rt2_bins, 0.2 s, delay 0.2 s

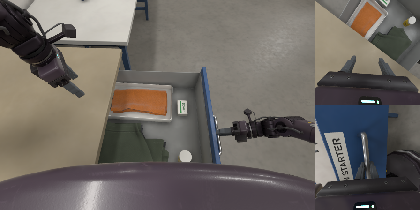R 349 -267 73, 5 90 -42, -2 -42 -91, 14. L 411 253 353, 9 -15 -98, -88 -48 0, 69. Base. Head 0 60. Camera 120 -2 730, 50 0 -87, 0 -100 0

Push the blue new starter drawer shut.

0 129 141 128 128 128 128 255 128 128 128 128 128 128 95 128 128 128 128 128
